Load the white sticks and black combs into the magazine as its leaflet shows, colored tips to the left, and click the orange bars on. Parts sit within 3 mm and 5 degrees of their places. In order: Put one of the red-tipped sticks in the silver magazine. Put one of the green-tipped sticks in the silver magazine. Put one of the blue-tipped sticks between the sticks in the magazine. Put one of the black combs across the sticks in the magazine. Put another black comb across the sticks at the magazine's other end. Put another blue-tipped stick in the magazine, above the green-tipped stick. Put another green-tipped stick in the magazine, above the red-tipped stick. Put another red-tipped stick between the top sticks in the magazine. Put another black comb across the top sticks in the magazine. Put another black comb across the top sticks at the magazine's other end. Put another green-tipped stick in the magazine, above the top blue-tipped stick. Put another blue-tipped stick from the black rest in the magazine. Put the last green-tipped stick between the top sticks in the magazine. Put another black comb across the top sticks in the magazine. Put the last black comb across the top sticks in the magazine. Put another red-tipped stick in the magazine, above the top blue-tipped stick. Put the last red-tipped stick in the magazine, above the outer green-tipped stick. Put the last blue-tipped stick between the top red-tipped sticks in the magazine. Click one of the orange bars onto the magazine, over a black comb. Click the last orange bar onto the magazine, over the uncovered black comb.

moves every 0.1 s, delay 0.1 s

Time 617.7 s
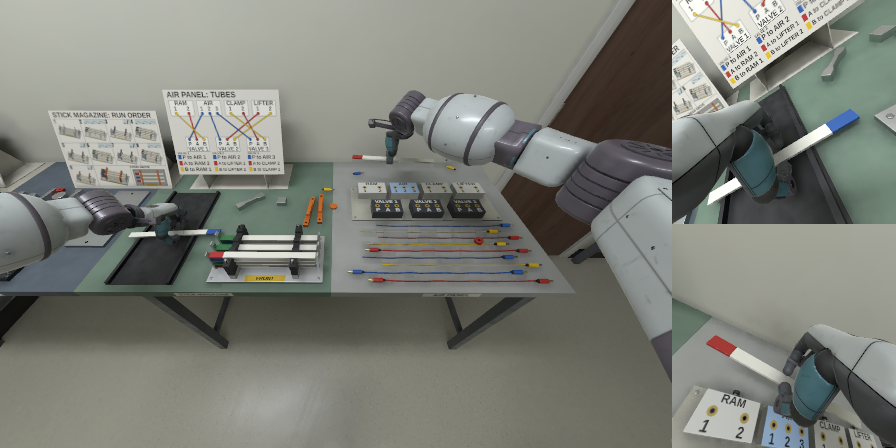C548 R549616441501600501519499598005t524539633i527574636m509556579e611554320 L365650376500600500504500400015t525467633i526417635m509445592e333541254 E500548

R445502458e496503502
R444501458499498501500e493502504
R444500459499498500500e489501506
R444501459499497500500e485503507
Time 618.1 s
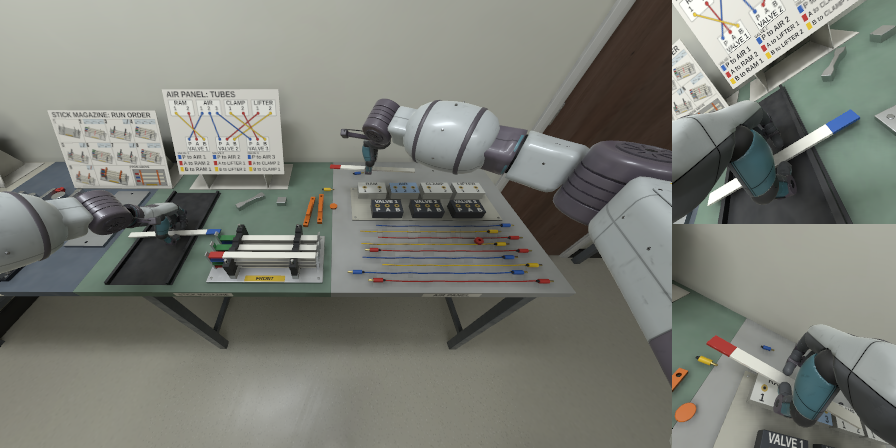C548 R525616422501600501516499599005t524539633i527574636m509556579e610555320 L365649376500600500504500400015t525467633i526417635m509445592e333540254 E500548

R444500459e482503508
R444501458499498500500e480503509
R445502458499498500500i502493496m500500499e476504511
R445501459499497500500e473504512
